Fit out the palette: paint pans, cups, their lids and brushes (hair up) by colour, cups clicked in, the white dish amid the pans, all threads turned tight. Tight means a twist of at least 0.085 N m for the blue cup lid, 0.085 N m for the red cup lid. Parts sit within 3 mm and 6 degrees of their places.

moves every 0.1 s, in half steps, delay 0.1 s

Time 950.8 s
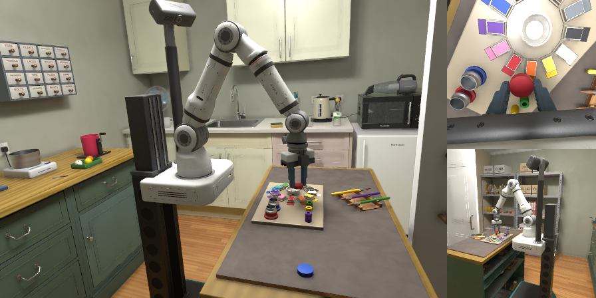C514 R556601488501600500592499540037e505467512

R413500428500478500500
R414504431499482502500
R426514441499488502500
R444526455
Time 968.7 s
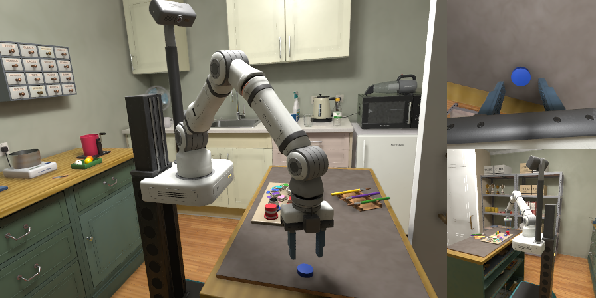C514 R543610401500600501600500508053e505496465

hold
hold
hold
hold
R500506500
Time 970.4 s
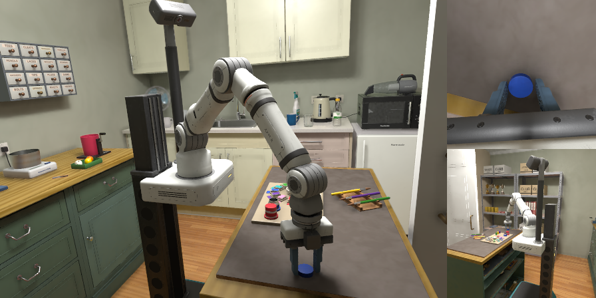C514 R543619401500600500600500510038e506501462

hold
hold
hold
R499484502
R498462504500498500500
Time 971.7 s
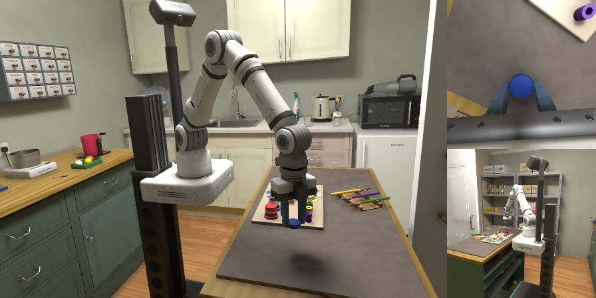C514 R541601428500600500594500533037e501479481

R491500614500474500500
R492498615502474501500
R493498613503476499500
R494500611503476499500
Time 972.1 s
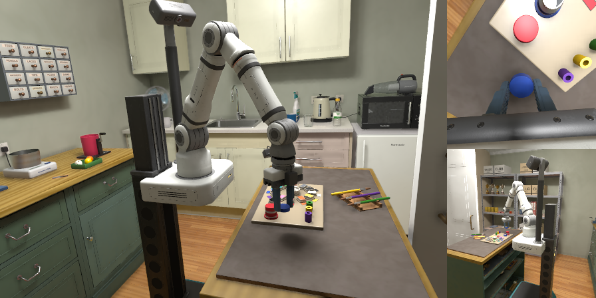C514 R539601455500600500586500551037e499470497

R493502613500476500500
R494504611500478500500
R493514595502484501500
R495524573502490501500
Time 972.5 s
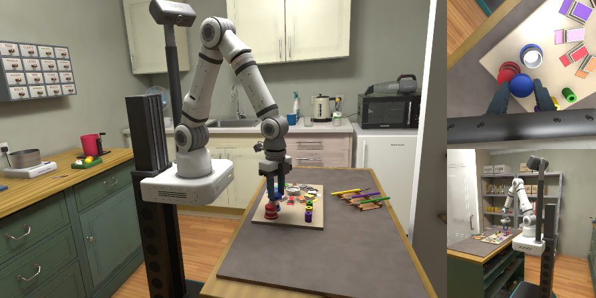C514 R538601475500600499577501563037e498466506

R497524541
R499518515
hold
R501504498
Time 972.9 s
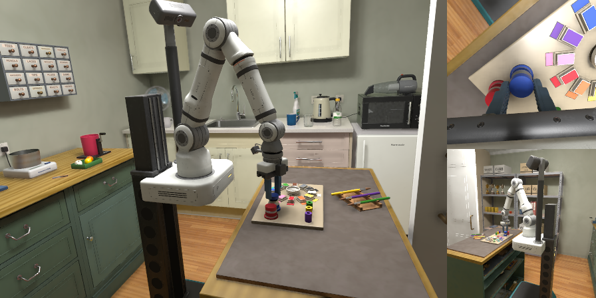C514 R537606483499600500576501565037e500466509

hold
hold
R501502498
R501504498
R501506498
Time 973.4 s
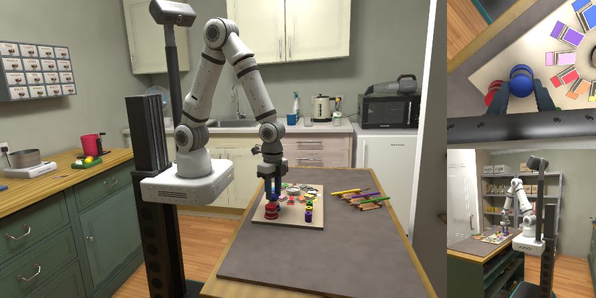C514 R537606483500600500576500565037e501466508

R500506500
R500506500
R500506500
R500504500
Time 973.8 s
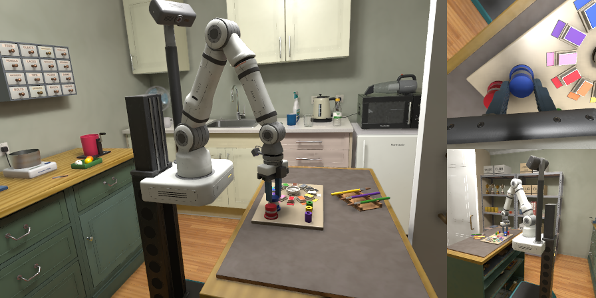C514 R537608483499600500576500565037e502467507

R500504500
hold
hold
R500508500500516500500
R500510500500536500500
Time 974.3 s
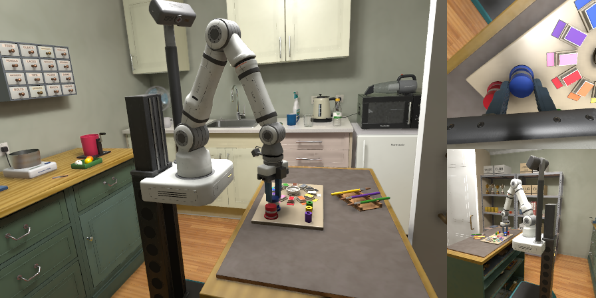C514 R537608483500600500576500565037e502467507

R500512500500566500500
R500512500500592500500
R500512500500608500500
R500512500500610500500
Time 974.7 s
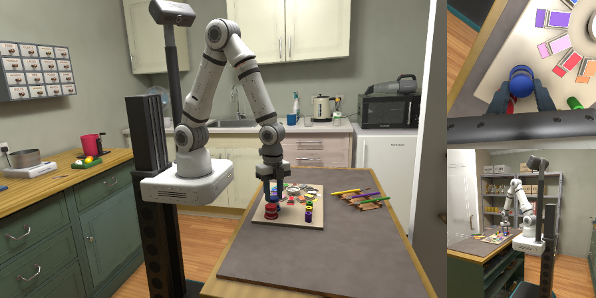C514 R537608483500600500596500527037e502467507

R500512500500610500500
R500512500499610502500
R500512500499612502500
R500512500500612500500
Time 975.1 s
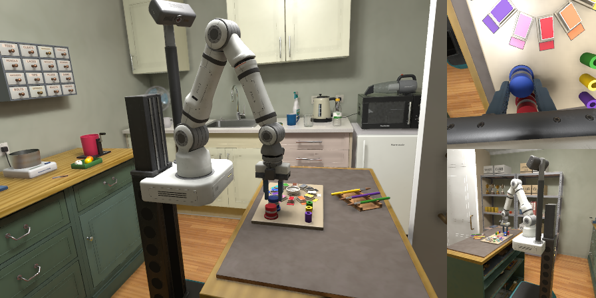C514 R537608483500600500587500451037e502467507

R502512501500610500500
R502512501500610500500
R502512501499610502500
R502512501500612500500
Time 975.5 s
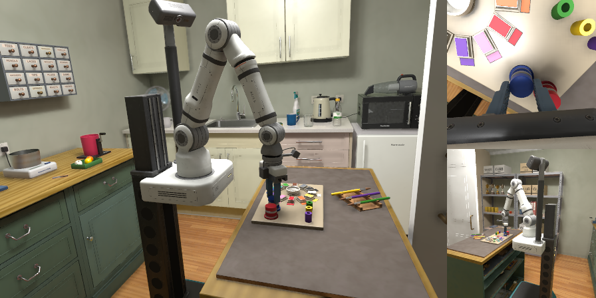C514 R537608483500600500527500404037e502467507

R502512501500612500500
R502512501500610500500
R502512501500610500500
R502512501500610500500
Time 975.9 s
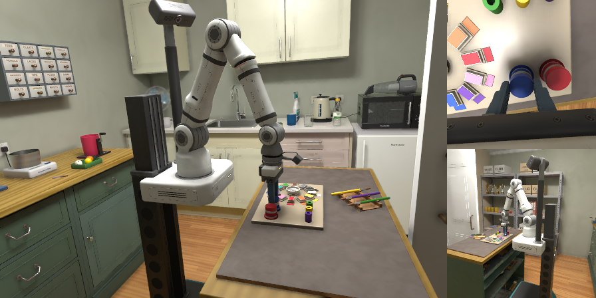C514 R537608483500600500450500413037e502467507

R502512501500612500500
R502512501500612500500
R502512501500610500500
R502512501500610500500
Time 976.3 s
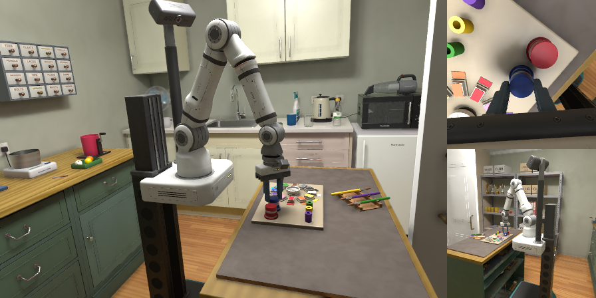C514 R537609483500600500403500475037e502467507

R500512500500610500500
R500512500500610500500
R500512500500612500500
R500512500500612500500
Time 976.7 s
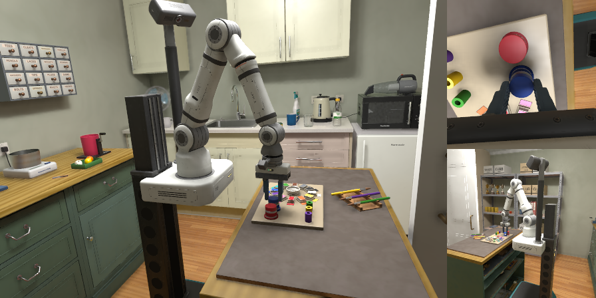C514 R537609483500600500414500551037e502467507

R500512500500610500500
R500512500502610501500
R500512500502610501500
R500510500499606502500
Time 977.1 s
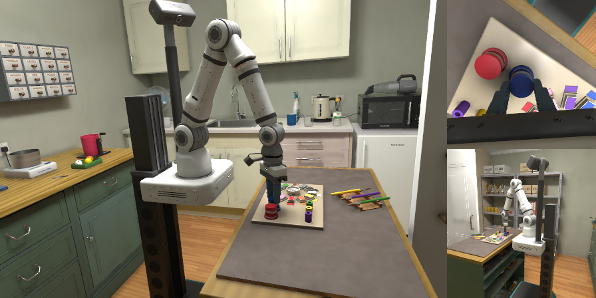C514 R537609483500600500476500597037e503467507

R500506500499582502500
R500502500500554500500
R500500500500528500500
hold
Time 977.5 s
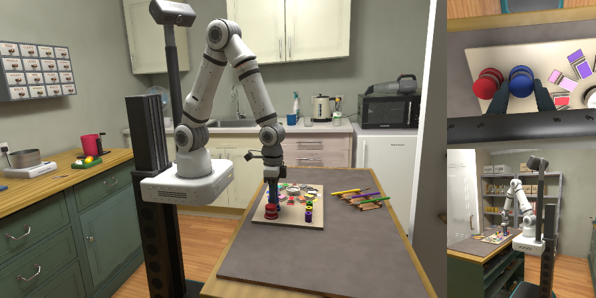C514 R537609483500600500534500594037e502468507

hold
R500500500500500500510
R500500500500500500508
hold
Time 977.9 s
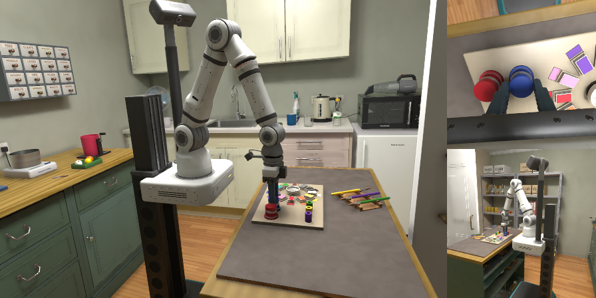C514 R537609483500600500538500592037e503467507

hold
R500500500500498500500
R500500500500480500500
R500500500500456500500
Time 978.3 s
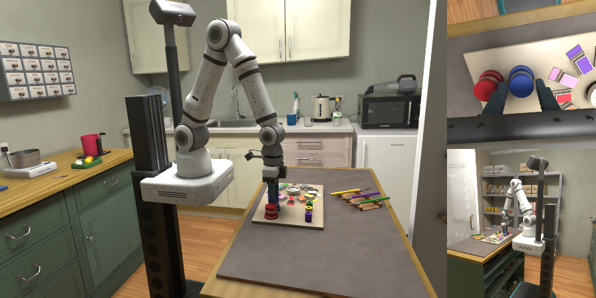C514 R537609483500600500538500593045e503467507

R500500500500426500500
R500500500500406500500
R500500500500396500500
R500500500500394500500
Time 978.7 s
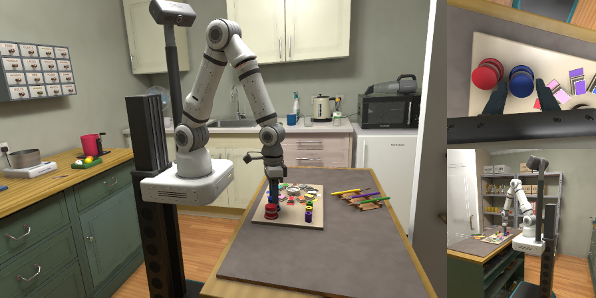C514 R537609483500600500481500598045e503467507

R500500500500392500500
R500500500503392499500
R500500500502392501500
R500500500500394500500
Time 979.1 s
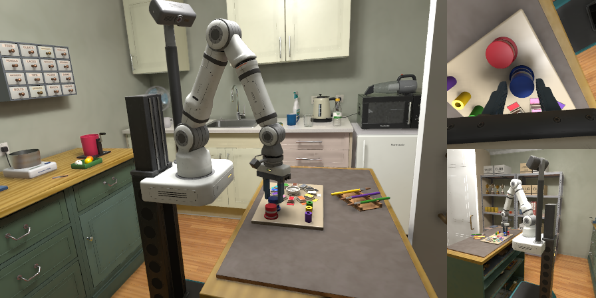C514 R537609483500600500423500564045e503468507

R499500502500394500500
R499500502501394498500
R500500500500392500500
R501500498500392500500
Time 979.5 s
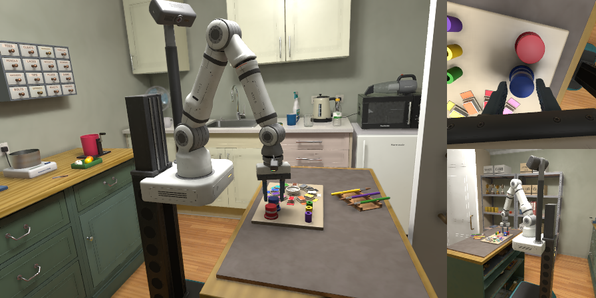C514 R537609483500600500401500483045e503467507

R500500500502394501500
R498500499502394501500
R498500499500394500500
R500498500500394500500
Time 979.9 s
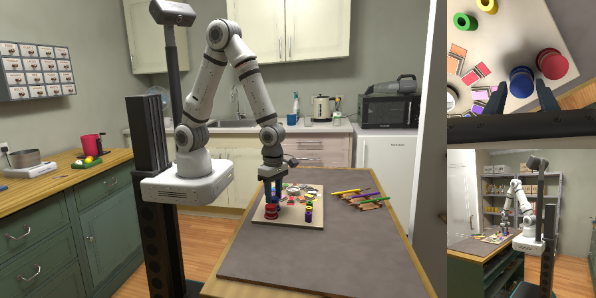C514 R537609483500600500434500425045e503468507

R500498500500392500500
R500500500501392498500
R500500500501394498500
R500500500500394500500
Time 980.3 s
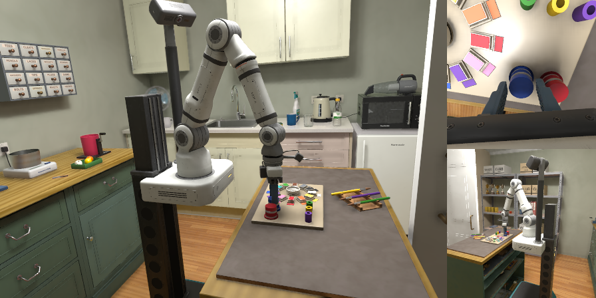C514 R537609483500600500506500400045e502467507

R500500500500392500500
R500500500500392500500
R500500500500394500500
R500500500500394500500
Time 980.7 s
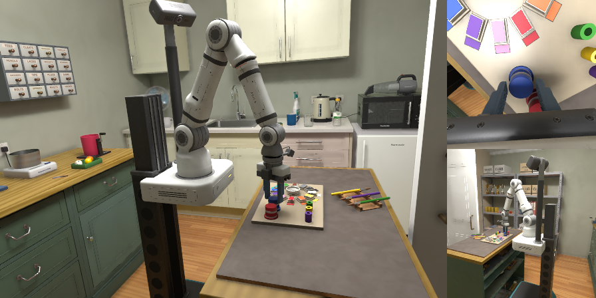C514 R537609483500600500574500433045e503467507

R500500500500394500500
R500500500500394500500
R500500500500392500500
R500500500500396500500
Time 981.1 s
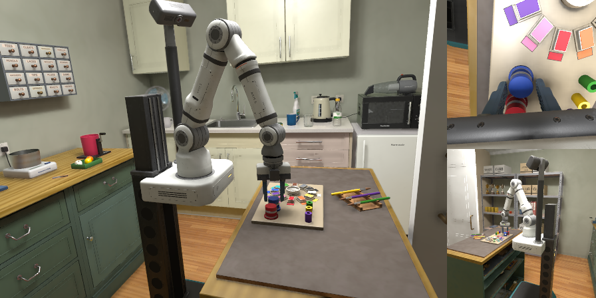C514 R537609483500600500600500503045e503468507

R500500500500414500500
R499498502502438501500
R499498502502466501500
hold
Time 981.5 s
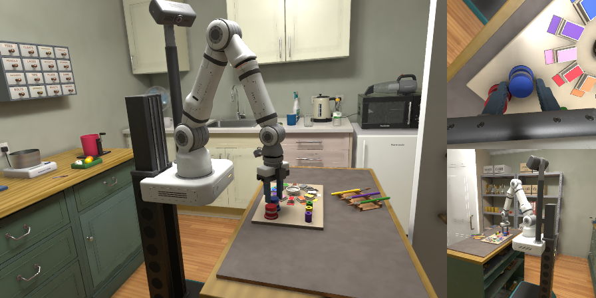C514 R537609483500600500579500561045e503468507

hold
hold
R500500500501500498484
hold
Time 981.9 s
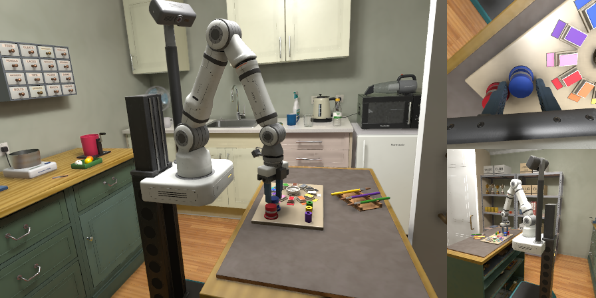C514 R537609483499600500576500565045e503468507

hold
hold
hold
hold
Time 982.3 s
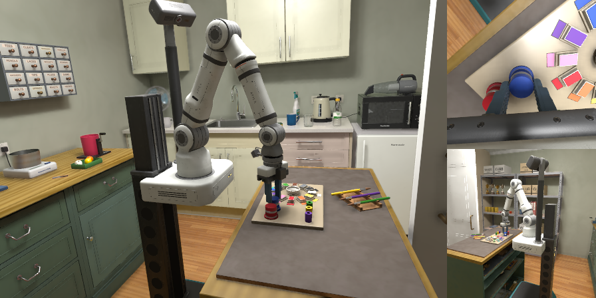C514 R537609483500600501576500565037e502467507

R500504500500508500500
R500510500499524502500
R500512500499552502500
R500514500500584500500
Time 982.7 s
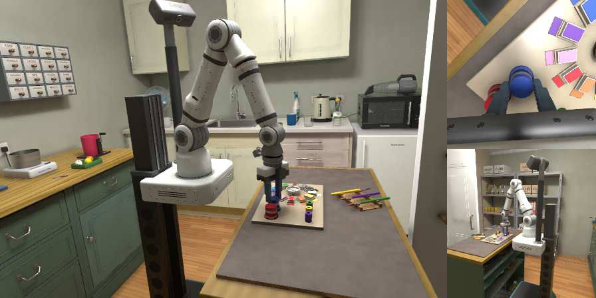C514 R537609483500600500583500556037e503468507

R500514500500604500500
R500512500499612502500
R500512500499614502500
R500512500499614502500
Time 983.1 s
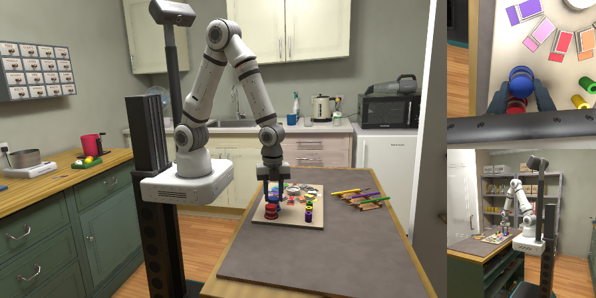C514 R537609483500600500599500485037e503468507

R500512500500614500500
R500512500500614500500
R500512500500616500500
R500512500499616502500
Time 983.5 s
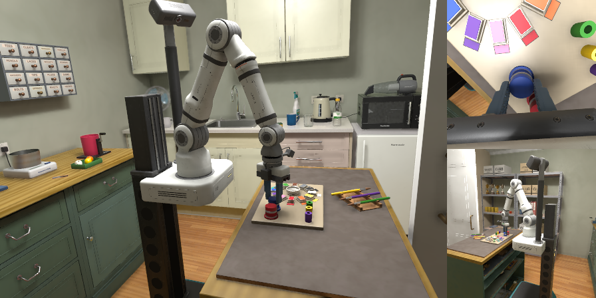C514 R537609483500600500548500412037e503468507

R500512500499614502500
R500512500500614500500
R500512500500614500500
R500512500500614500500
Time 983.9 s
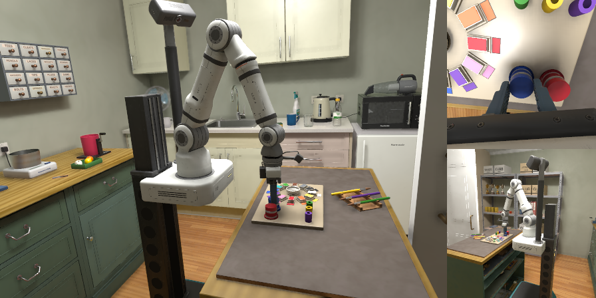C514 R537609483500600500479500402037e503468507

R500512500500614500500
R500512500500614500500
R500512500500606500500
R500512500500594500500
